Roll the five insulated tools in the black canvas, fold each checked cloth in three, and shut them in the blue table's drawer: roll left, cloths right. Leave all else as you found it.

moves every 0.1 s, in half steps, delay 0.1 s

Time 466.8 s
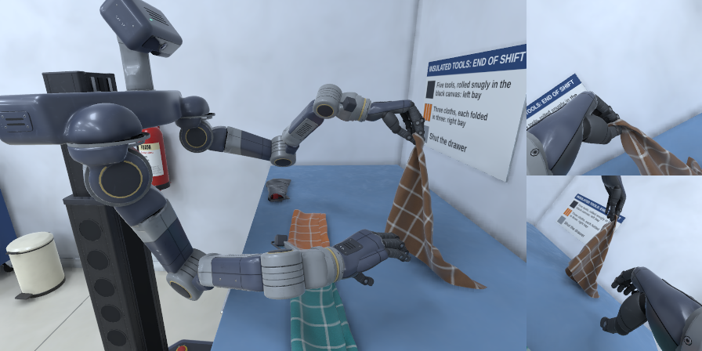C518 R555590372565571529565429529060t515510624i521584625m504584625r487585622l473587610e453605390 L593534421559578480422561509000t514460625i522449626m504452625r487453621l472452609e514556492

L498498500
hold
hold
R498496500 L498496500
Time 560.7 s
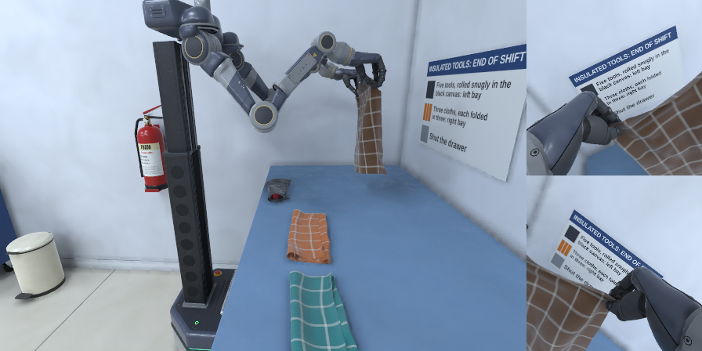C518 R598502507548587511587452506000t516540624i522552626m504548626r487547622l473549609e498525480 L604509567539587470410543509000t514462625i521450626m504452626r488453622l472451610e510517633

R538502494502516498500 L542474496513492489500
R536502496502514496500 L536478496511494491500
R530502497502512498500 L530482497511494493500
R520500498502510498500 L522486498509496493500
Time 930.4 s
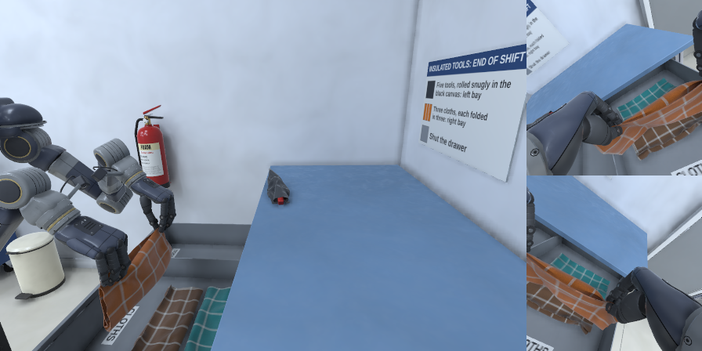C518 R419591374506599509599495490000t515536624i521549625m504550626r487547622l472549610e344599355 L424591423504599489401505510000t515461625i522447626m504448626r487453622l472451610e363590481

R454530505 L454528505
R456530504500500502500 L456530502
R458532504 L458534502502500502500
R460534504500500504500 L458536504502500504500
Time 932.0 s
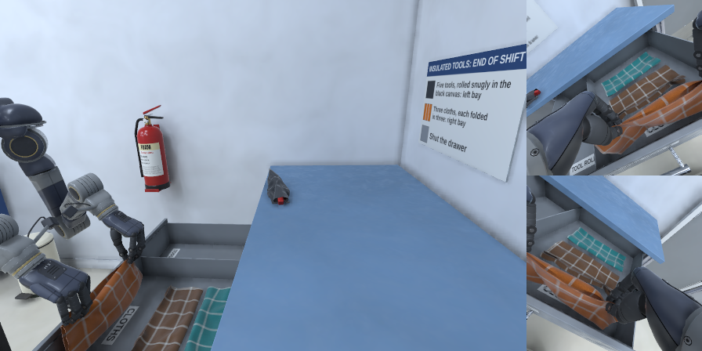C518 R393616377501600510600500490000t515536624i521549625m504550626r487547622l472549610e306611356 L398616425499600490400500510000t515461625i522447626m504448626r487453622l472451610e323610474

hold
hold
hold
hold
R498504500 L496504500
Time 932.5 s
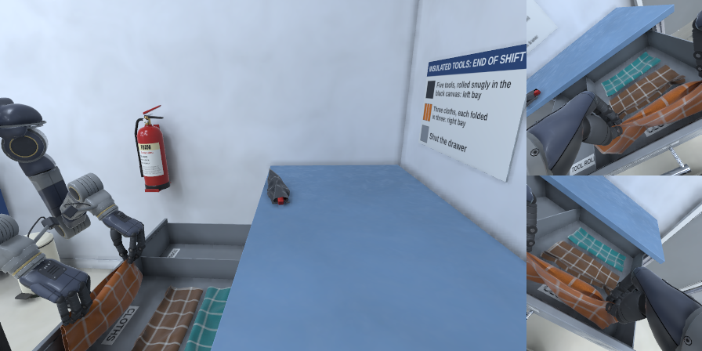C518 R393616377501600510600500490000t515536624i521549625m504550626r487547622l472549610e306611356 L398616425499600490400500510000t515461625i522447626m504448626r487453622l472451610e323610474

R496510500 L496512500
R494518501 L494520501
R492526501 L492524501
R494532499 L494530501
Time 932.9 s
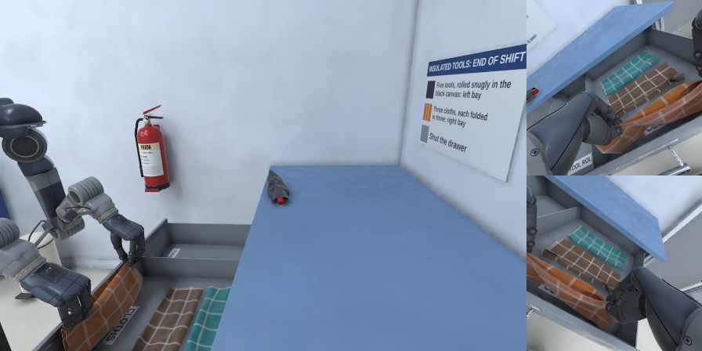C518 R393619377501600510600500490000t515536624i521549625m504550626r487547622l472549610e304611357 L397619425499600490400500510000t515461625i522447626m504448626r487453622l472451610e319610472

R496534498 L496534500
R498534500 L498536500
R500534500 L502534500
R506532499500500498500 L508532499500500498500
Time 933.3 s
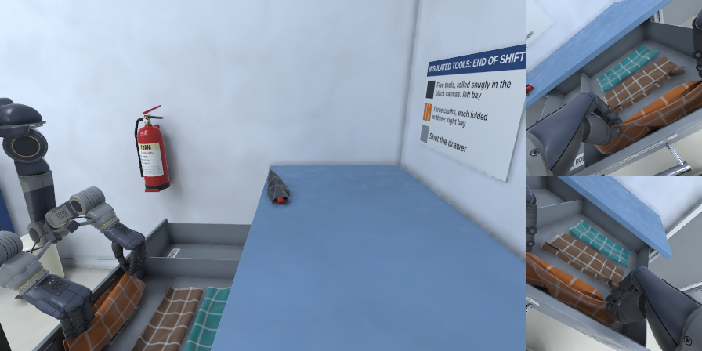C518 R392627377501600510600500490000t515536624i521549625m504550626r487547622l472549610e299611357 L397627425499600490400500510000t515461625i522447626m504448626r487453622l472451610e310611465

R512532499 L512532501500500496500
R516530498500500496500 L514530501
R516526498 L516526498500500496500
R516524498500500496500 L518524498
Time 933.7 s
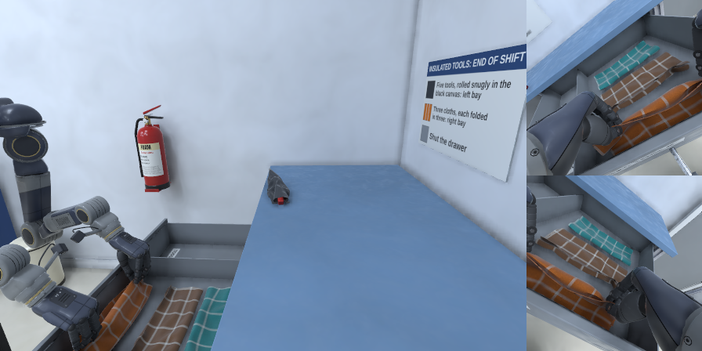C518 R395634376503600509600498490000t515536624i521549625m504550626r487547622l472549610e297611357 L400634425501599490401502510000t515461625i522447626m504448626r487453622l472451610e306611462

R518522498499500494500 L518522498500500496500
R520522498 L520520498499500494500
R520520498500500496500 L520520498499500494500
R520516498499500494500 L520518498499500494500
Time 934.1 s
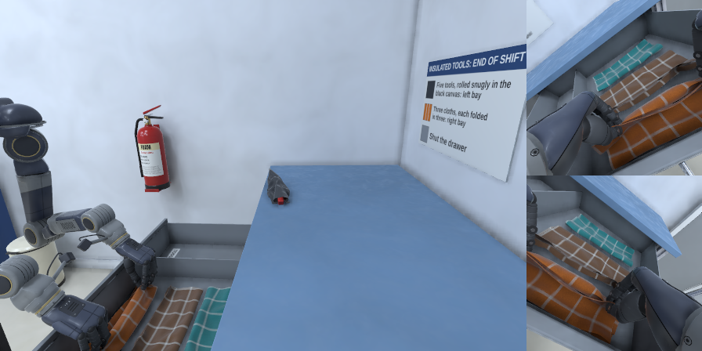C518 R400639376505599509599495490000t515536624i521549625m504550626r487547622l472549610e297611357 L405639424504599490401505510000t515461625i522447626m504448626r487453622l472451610e308611463

R518516498499500494500 L518516498
R516514498 L516514498500498496500
R516514498500500496500 L516514498
R516512498 L516512498500500496500
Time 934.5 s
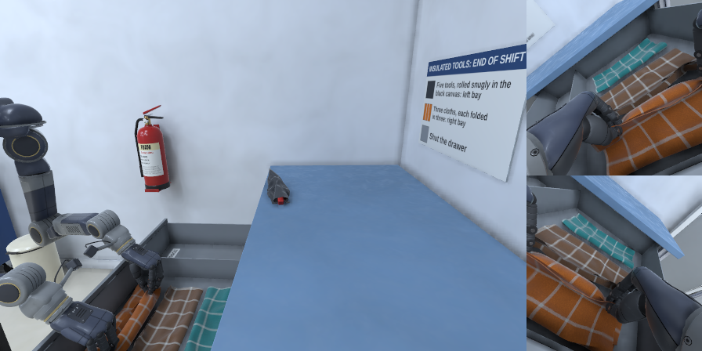C518 R404643375508599509599492491000t515536624i521549625m504550626r487547622l472549610e299611357 L409643424507599489401508509000t515461625i522447626m504448626r487453622l472451610e310611465

R516510498500502496500 L514510499
R514508499 L512508499500500496500e518498518
R510508499500500498500 L510508499e516498516
R506504499 L508504501
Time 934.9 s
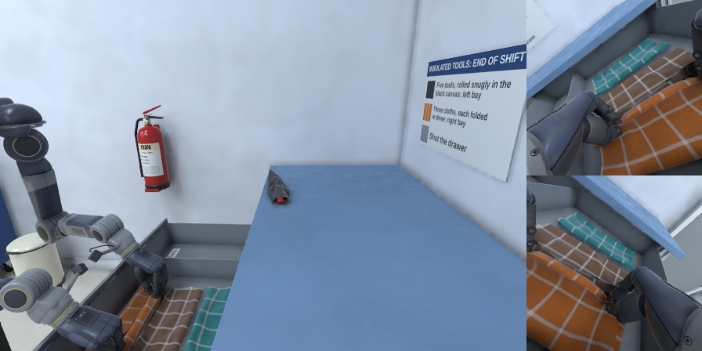C518 R408645375511599508599490490000t515536624i521549625m504550626r487547622l472549610e301611357 L413645424509599489401510510000t515461625i522447626m504448626r487453622l472451610e314611468

R504502500500500498500 L504502498
hold
hold
hold
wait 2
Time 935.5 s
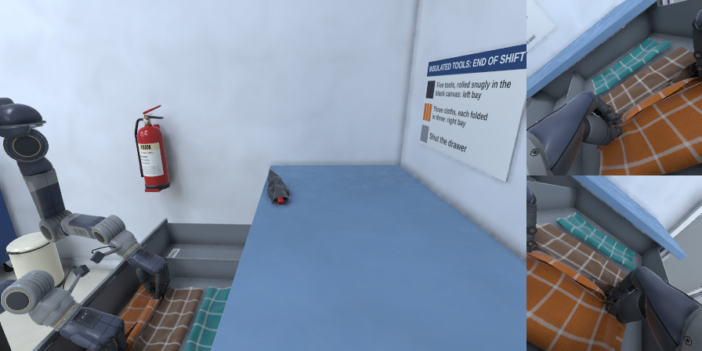C518 R409646375511599508599489490000t515536624i521549625m504550626r487547622l472549610e301611357 L414646423509599489401510510000t515461625i522447626m504448626r487453622l472451610e316611470

Rt501517494i499491496m500495497l500501500 Lt501483494
R496498500t501511496i500496498m500499498r500504500l499504500 Lt501489496i499505497m500502498r500496500l500496500
Rt500504499i500506501m500505499r500506499l500507500 L496500500t500498499i499497500m500498499r500493500l500494500
Rt499500500i500508500m500507500r501506499l500507500 Lt500502500i499495500m500496500r500493500l500493500
Rm500506500r500507500l500505500 L498498502t500503500i500497499m500497499r500493500
Rm500503500l500504500 Lm500497500l500495500
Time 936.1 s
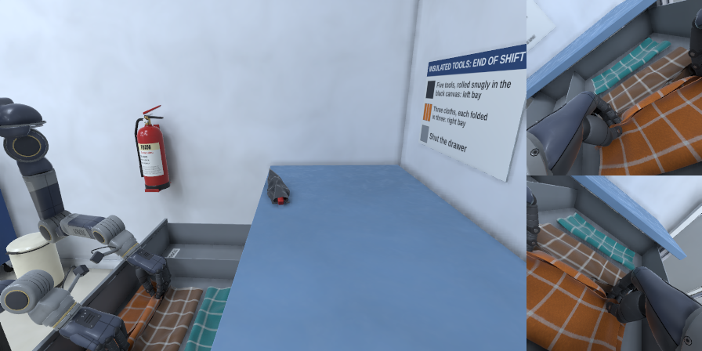C518 R409646375511599508599489490003t515538624i521555625m504556625r488553621l472556609e301611357 L413646423509599489401510510003t515462624i521444626m504444626r487446622l473444609e315611470

Ri500501500l500503500 Lm500499500
hold
Rt500497500i500502500m500502500r500503500l500503500 Lt500502500i500497500m500498500r500497500l500497500
Rl500503500
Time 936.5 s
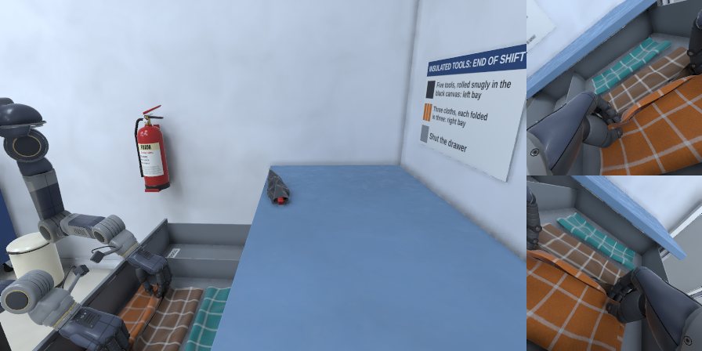C518 R409646375511599508599489490006t515537624i521557625m504558625r487557621l472560609e301611357 L414646424509599489401510510006t515464624i521443625m504443625r487442622l473440609e315611470

R496498500t500495500i500504500m500504500r500505500l500505500 L496498500t500505500i500496501m500496500r500495500l500495500
Lr500497500
R498496500t500495500i500505500m500505500r500505500l500505500 L496496500t500505500i500495500m500495500r500495500l500495500
R498496500 L498494500r500497500
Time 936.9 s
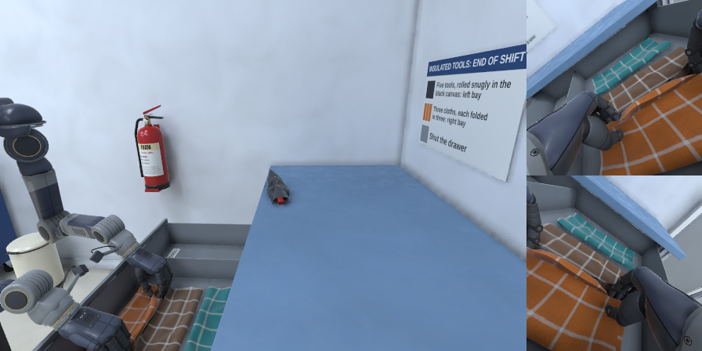C518 R408645375511599508599489490015t515531624i521561625m504562625r487563621l472565609e301611357 L413646424509599489401510510015t515469624i521438626m504438625r487437622l473435609e314611469

R498494500t500495500i500505500m500505500r500505500l500504500 L498494500t500505500i500495500m500495500r500495500l500495500
R498494500l500503500 L498494500l500497500
R498492500t501496500i500505500m500504500r500504500l500504500 L498492500t500505500i500496500m500496500r500496500l500496500
R498490500i500503500m500503500 L498490500t500503500m500497500
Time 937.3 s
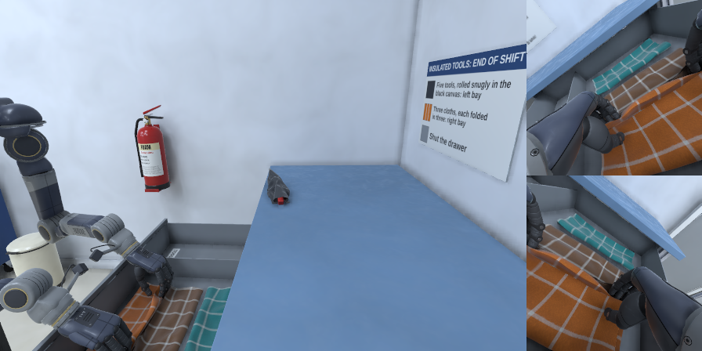C518 R408644375511599508599489490026t514526624i521567625m504567625r487568621l473570609e301611357 L413644424509599489401510510026t515474624i521433626m504433625r487432622l473430609e315611469

R498486500t500497500i500503500m500503500r500503500l500503500 L498486500t500503500i500497500m500497500r500497500l500497500
R500480500 L500480500m500498500
R502472500t500497500i500502500m500503500r500503500l500503500 L500474500t500503500i500497500m500497500r500497500l500497500
R502466500i500502500 L502466500m500498500
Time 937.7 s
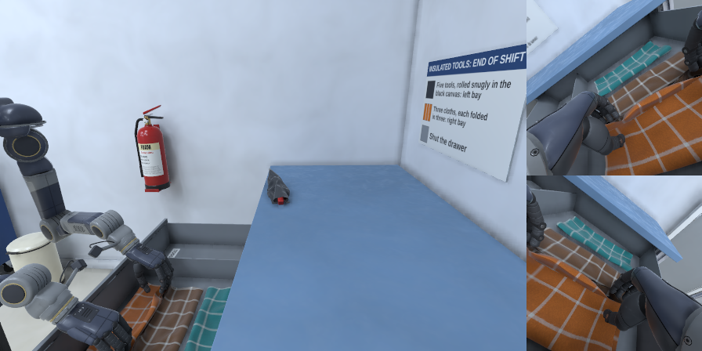C518 R408641375511599508599489490032t515523624i521571625m504571625r487571621l473573609e302611357 L413641424509599489401510510033t515477624i521429625m504429625r487429622l473427609e316611470

R504460500t500497500i500503500m500503500r500503500l500503500 L504460500t500503500i500497500m500497500r500497500l500497500
R506456499500500504500 L506456499500500502500
R510448499t500497500i500503500m500503500r500503500l500503500 L510450499500500504500t500503500i500497500m500497500r500497500l500497500
R516440498500500504500 L518442500500500504500
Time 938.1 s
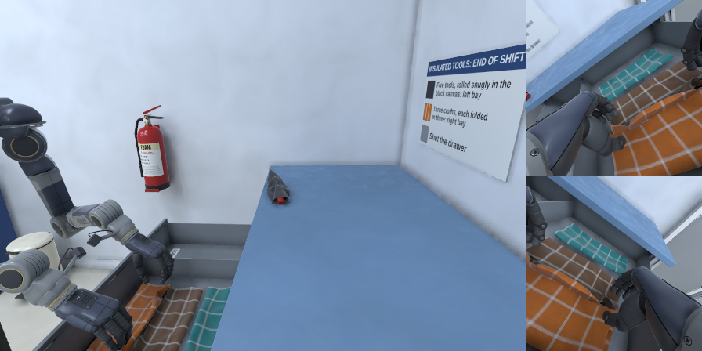C518 R410632375510599508599491490039t515520624i521574625m504574625r487575621l473576609e306611357 L415632423508599489401509509039t515480624i521426625m504426625r487425622l473423609e322610475

R520438498501500506500t500497500i500503500m500502500r500502500l500502500 L520436498500500504500t500503500i500498500m500498500r500498500l500498500
R520440498 L518438496500500504500
R518448496500500502500t500498500m500502500r500501500l500502500 L516446496500500504500i500499500m500498500r500499500l499499500e564472520
R512460499500500502500m500501500r500501500 L512460499m500499500
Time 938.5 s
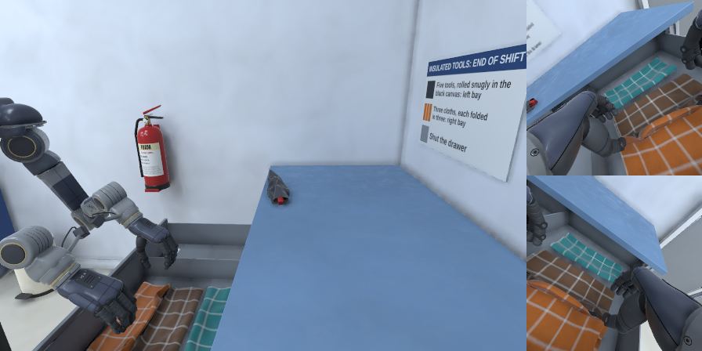C518 R414619375507599509599494490044t515517624i521577625m504576625r487577621l473579610e318610356 L419619423505599490401506509044t514483624i521424625m504424625r487423622l473421610e338605480

R506474499 L508476501l500499500
R502488500 L502488500
hold
hold
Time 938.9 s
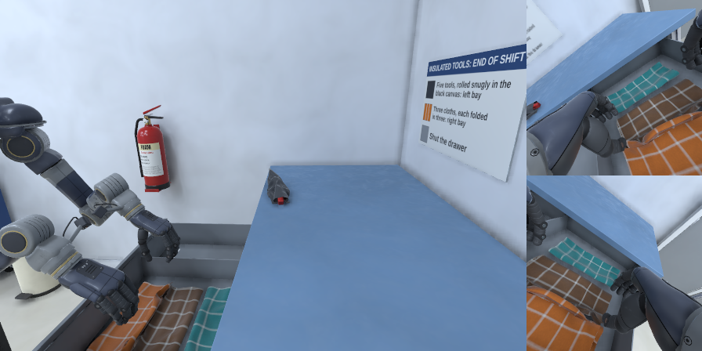C518 R416614374506599509599495490046t515517624i521577625m504577625r487578621l473580610e323608356 L421614423505599490401506509045t514483624i521423625m504423625r487423622l473420610e345602482

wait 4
R498500500
hold
hold
R500472498500500498500t500501500i500499500m500499500r500499500l500499500 L500472504500500498500t501500500m500501500l500501500
R504444496497500494500i499500500m501500500r500498500l500498500 L505444506501500494500t501499500i500501500r500501500l500502500
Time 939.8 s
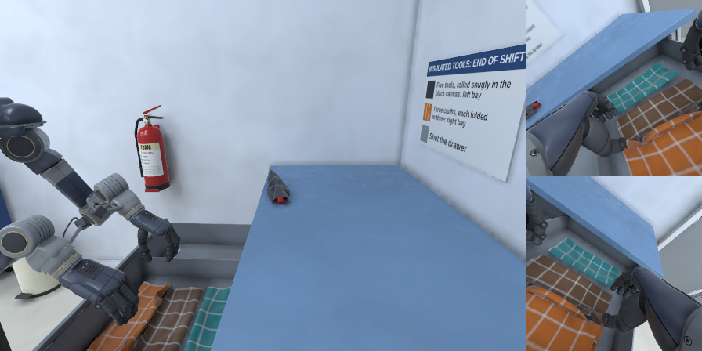C518 R416614374506599509599495490046t515517624i521577625m504577625r487578621l473580610e323608356 L420614423505599490401506509045t514483624i521423625m504423625r487423622l473420610e345602482

R504434498497500492500t501505500i500498500m500499500 L505434508501500492500t501494500i500503500m500502500
R504434498497500492500t500502500i500498500m500498500r500498500 L505436508501500492500t500498500i500502500m500502500r500502500l500502500
R504434498497500492500t500504500i500498500l500498500 L505436508501500492500t500496500i500503500m500502500e539472510
R504440498497500494500t500499500i500499500 L505438506501500494500t500501500i499500500m500501500
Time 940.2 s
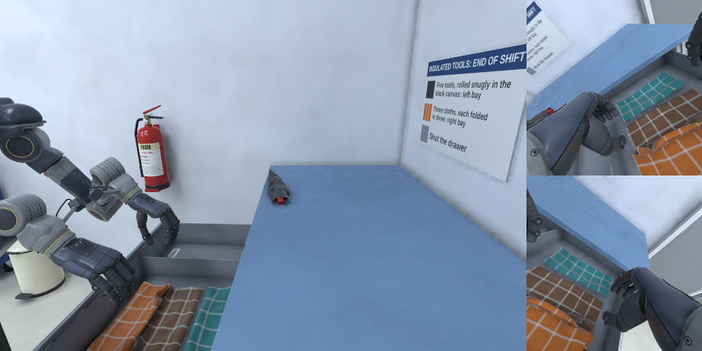C518 R417600373512599507599488490041t515520624i521575625m504576625r487575621l473578610e330606356 L422600425511599491401512509040t515480624i521426625m504425625r487424622l473422609e351598483

R502464498498500496500t500499500m500499500 L502462504502500496500
R500486498 Li500499500
hold
L498498500
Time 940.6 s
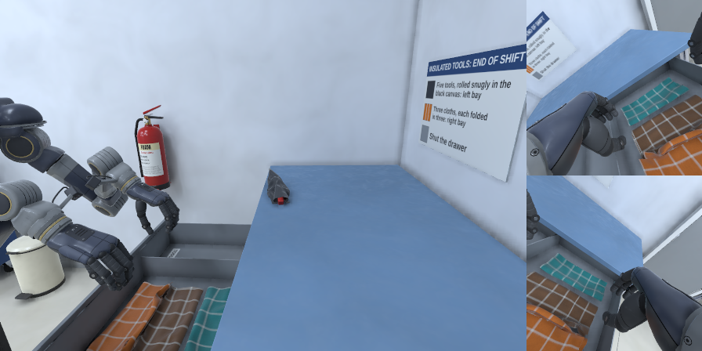C518 R418593373515599505599486490040t515519624i521574625m504574625r487575621l473577609e335604356 L423593425513599491401514509040t515481624i521426625m504426625r487425622l473423609e356594484

hold
R498500500 B501504500
B502511500
B503520500
B505528500
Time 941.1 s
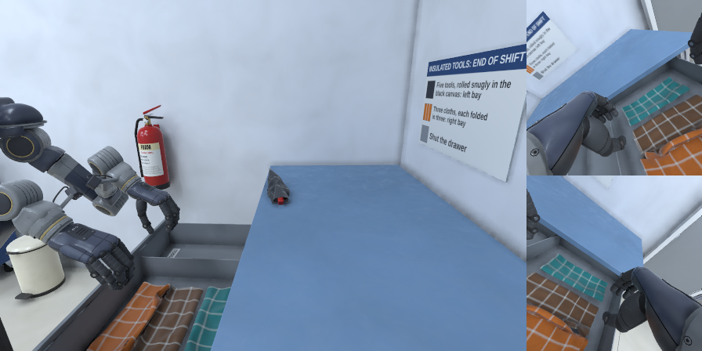C518 R418593374515599506599486490040t515519624i521574625m504574625r487575621l473577609e336604358 L424593427513599492401514509040t515481624i521426625m504426625r487425622l473423609e357594486

L499500508 B506535500
B507542500
B508548500
B509554500
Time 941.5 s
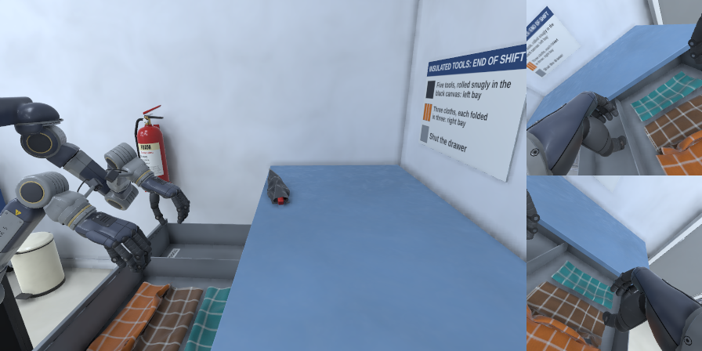C518 R423594389515599506599486490040t515519624i521574625m504574625r487575621l473577609e340604372 L428593442513599492401514509040t515481624i521426625m504426625r487425622l473423609e361594501

B510558500
B511562500
B511565501
B511567501
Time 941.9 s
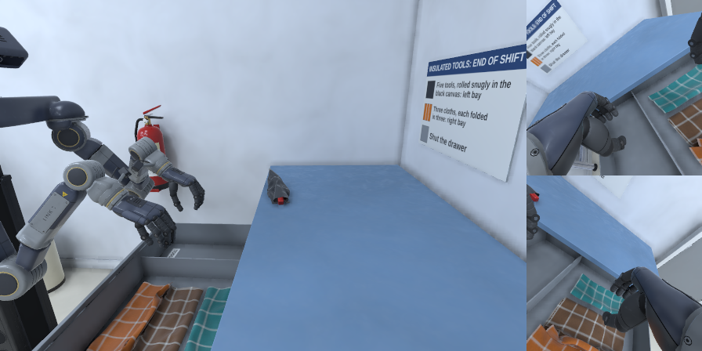C518 R430593414515599506599486490040t515519624i521574625m504574625r487575621l473577609e347604397 L435593467513599491401514509040t515481624i521426625m504426625r487425622l473423609e368594526

B512568500
B512569500
B512568500
B511566500
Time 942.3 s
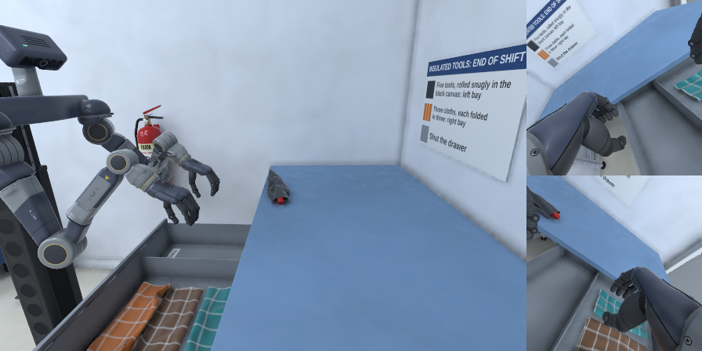C518 R438593444515599505599486490040t515519624i521574625m504574625r487575621l473577609e355604426 L443593496513599491401514509040t515481624i521426625m504426625r487425622l473423609e376594555

B511563500
B510559500
B509555500
B508549500
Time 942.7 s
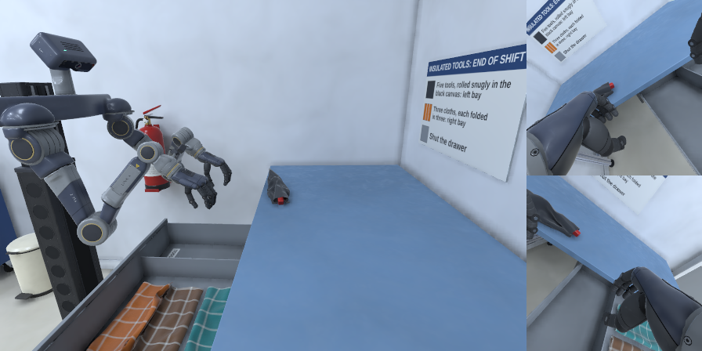C518 R446593472515599505599486490040t515519624i521574625m504574625r487575621l473577609e363604454 L451593524513599491401514509040t515481624i521426625m504426625r487425622l473423609e383594583

B508543500
B507537501
B505530500
B503522500
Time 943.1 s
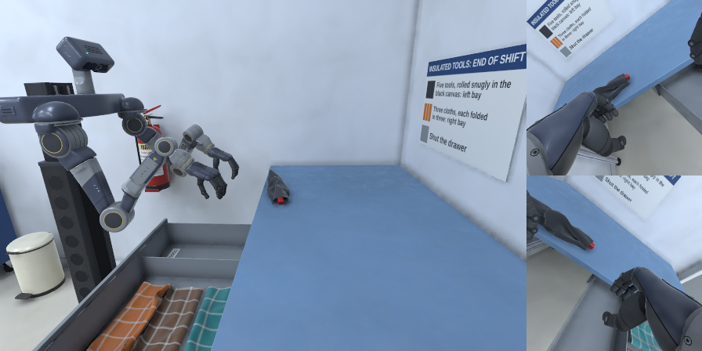C518 R451593491515599505599486490040t515519624i521574625m504574625r487575621l473577609e368604473 L456593544513599491401514509040t515481624i521426625m504426625r487425622l473423609e389594602

B502513500
B501506500
B505505500
B514511500
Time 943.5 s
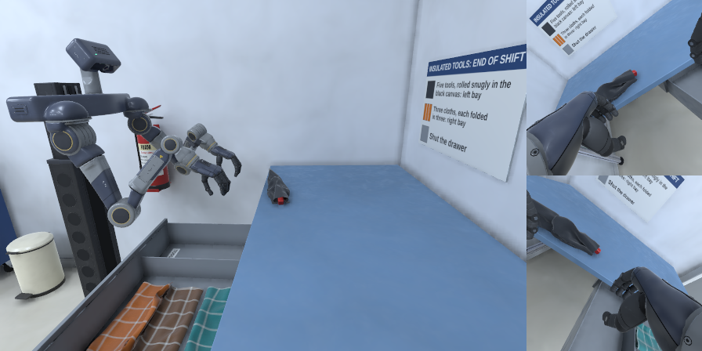C518 R453593498515599505599486490040t515519624i521574625m504574625r487575621l473577609e370604480 L458593550513599491401514509040t515481624i521426625m504426625r487425622l473423609e390594608

B525521500
B534529500
B541535500
B544538500
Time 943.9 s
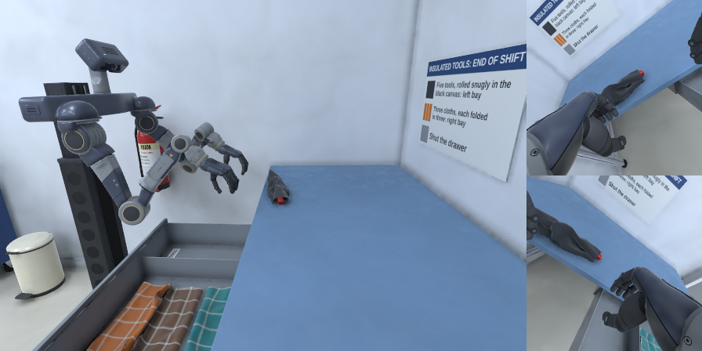C518 R463593504515599506598486490040t515519624i521574625m504574625r487575621l473577609e380604487 L468593556513599492401514509040t515481624i521426625m504426625r487425622l473423609e401594616

B545538500
B543536500
B539533500
B532528500
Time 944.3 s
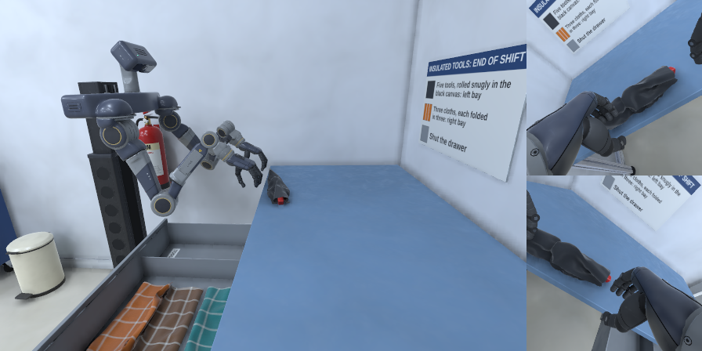C518 R485594519514599505599486490040t515519624i521574625m504574625r487575621l473577609e402604501 L490593572513599491401514509040t515481624i521426625m504426625r487425622l473423609e422594630

B524520500
B513511500
hold
hold
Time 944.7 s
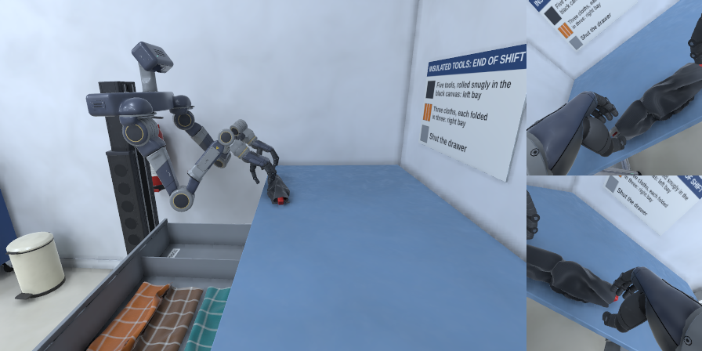C518 R497594528514599505599486490040t515519624i521574625m504574625r487575621l473577609e413604509 L502594580513599491401514509040t515481624i521426625m504426625r487425622l473423609e434594638

hold
hold
hold
hold
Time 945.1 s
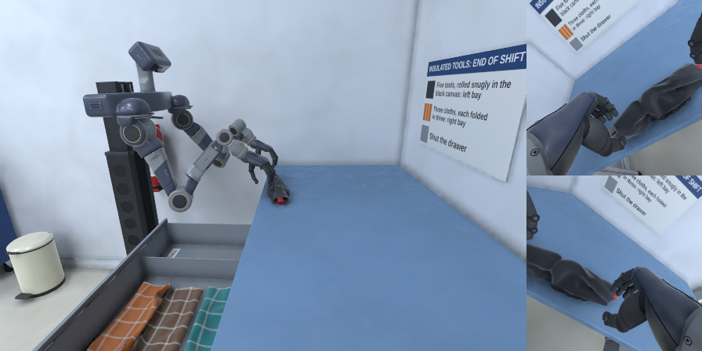C518 R495593527515599505599486490040t515519624i521574625m504574625r487575621l473577609e413604509 L500593579513599492401514509040t515481624i521426625m504426625r487425622l473423609e434594638

hold
hold
R502504500500496500500t500502500i500499500r500499500
R508512503500492502500t501507499i500497500m500498500r500497500l500497500
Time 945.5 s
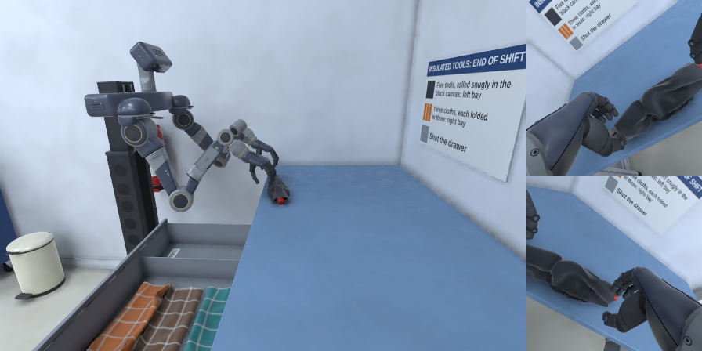C518 R496593527515599505599486490040t515519624i521574625m504574625r487575621l473577609e413604509 L501593580513599491401514509040t515481624i521426625m504426625r487425622l473423609e434594638

R513522505500488504500t500502500i500499500m500499500 L500500500
R517528506501484506500t500506500i500497500m500498500r500496500l500495500
R519532504501480506500t500498500i500500501m500501500
R517532504501478506500t500504500i500497500m500499500r500497500
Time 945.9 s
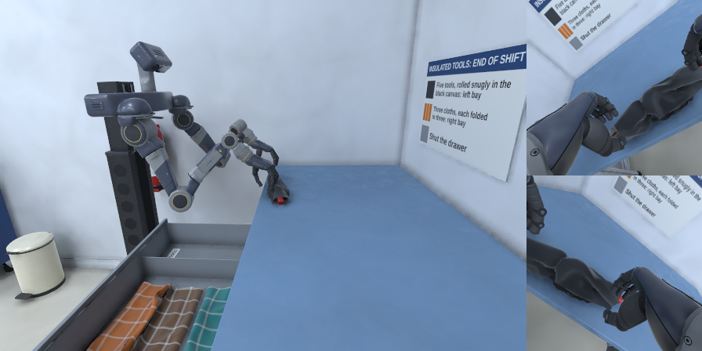C518 R499598528511599507599489499034t515524624i521572625m504573625r487571621l473573609e413604509 L501593580513599491401514509040t515481624i521426625m504426625r487425622l473423609e434594638

R513532505501484506500t500501500i500496500m500497500
R506530503500492504500i500497499m500499500
R502528502500496502500t500506499i500495499m500498500
R502528502498496502500t499500500i500499500m500501500r500497500l499497500
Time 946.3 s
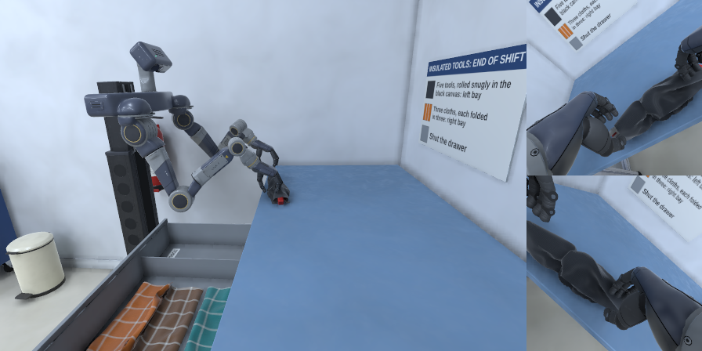C518 R502605529505600508599494511029t515526624i521568625m504570625r487569621l473571610e414604508 L501593579513599491401514509040t515481624i521426625m504426625r487425622l473423609e434594638

R502528502t500503499i500498500m500499500r500496500l499495500
R500524500500498502500t500497501i500501501m500497501r500501500l500500499
R498522500t500502500i500499500m500499500r500498500l500498500
R500516500500498502500t500506499i500497499m500499499l500498500
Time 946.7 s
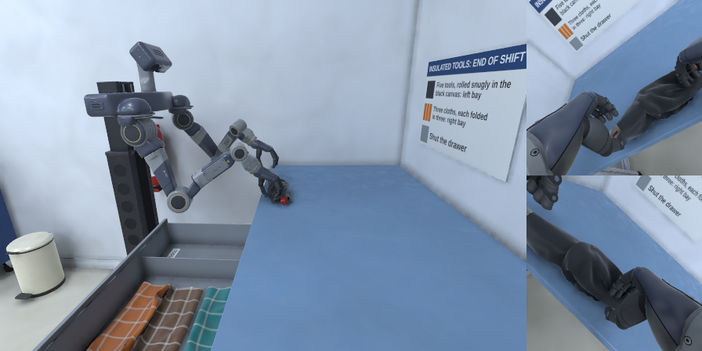C518 R502611530504600507599495514025t515528624i521566625m504569625r487566621l472568609e412605508 L501593580513599491401514509040t515481624i521426625m504426625r487425622l473423609e434594638

R500510500t500499500i500501500m500499500r500501500l500501500
R498504500l500503500
R498502500
hold
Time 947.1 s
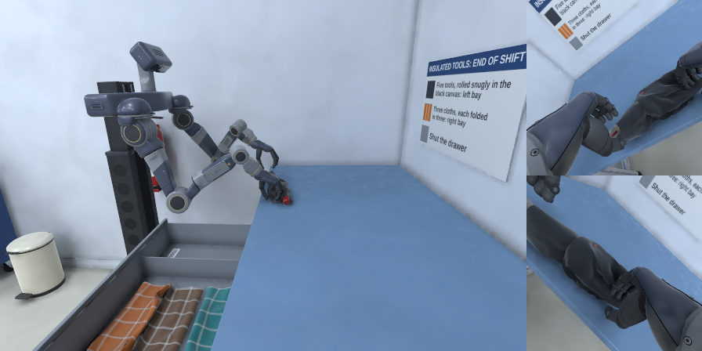C518 R503613530503600507599496515023t515528624i521566625m504567625r487567621l473569609e411605508 L501593580513599491401514509040t515481624i521426625m504426625r487425622l473423609e434594638

hold
hold
hold
Rm499500501r500501500
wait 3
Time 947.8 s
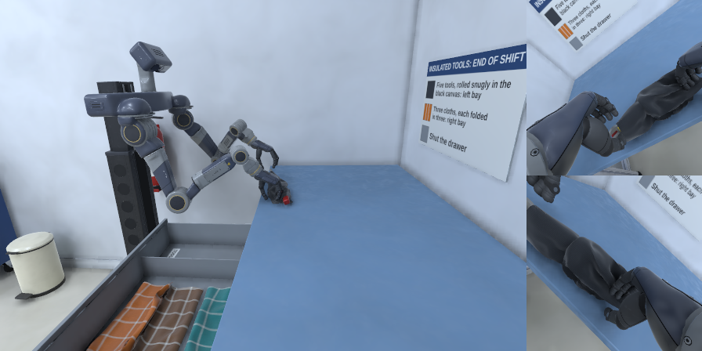C518 R503613530503600507599496515025t515527624i521567625m504567625r487568621l472570609e411605508 L501593580513599491401514509040t515481624i521426625m504426625r487425622l473423609e434594638

hold
Rm501501500
hold
hold
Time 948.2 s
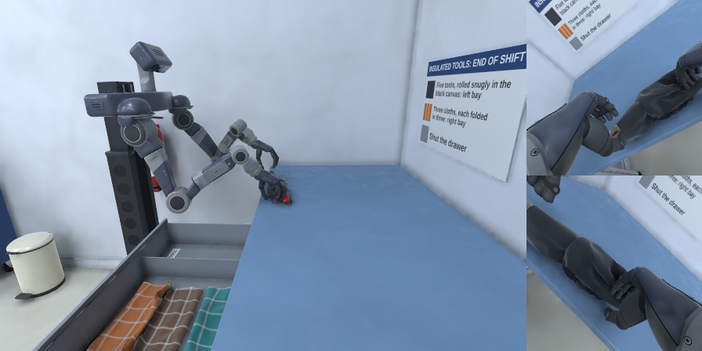C518 R503613530503600507599496515025t515527624i521567625m504567625r487568621l472570609e411605508 L501593580513599491401514509040t515481624i521426625m504426625r487425622l473423609e434594638

hold
Rm500501501
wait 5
Rm499501500
hold
hold
hold
hold
R496502498i500498500m500499501r500499500l500498500
Rt500504500i500495500m500496500r500495500l500495500
R496502498i500495500m500495500l500495500
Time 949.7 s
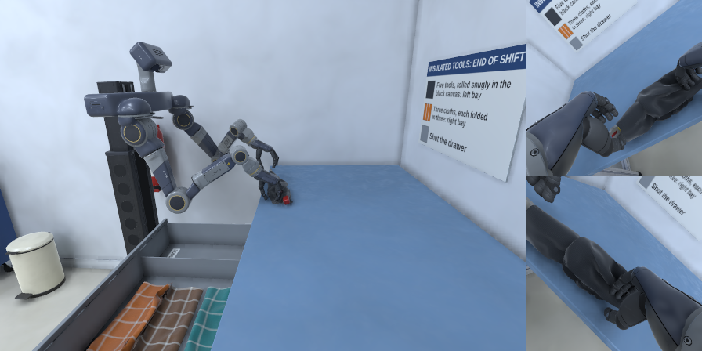C518 R503613530503600507599496515025t515527624i521566625m504567625r487567621l472569609e411605508 L501593580513599491401514509040t515481624i521426625m504426625r487425622l473423609e434594638

Rt500504500i500495500m500495500r500495500l500495500
R494502499t500503500i500495500m500495500r500495500l500495500
Rt500503500i500494500m500495500r500495500l500495500
Rt500503500i500494500m500495500r500495500l500494500
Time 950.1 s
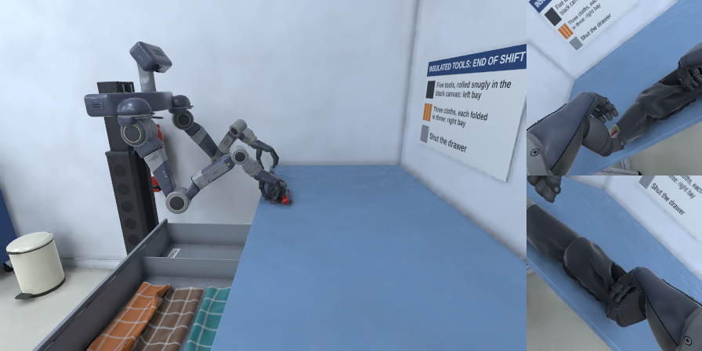C518 R502613530503600507599496515013t515532624i521559626m504560625r487560621l472562609e411605508 L501593580513599491401514509040t515481624i521426625m504426625r487425622l473423609e434594638

R494502501t500503500i500494499m500496500r500495500l500494500
Rt500504500i500494499m500496500r500495500l500494500
Ri500495500m500496501r500495500l500494500
Rt500504500i500496500m500496501r500495500l500494500
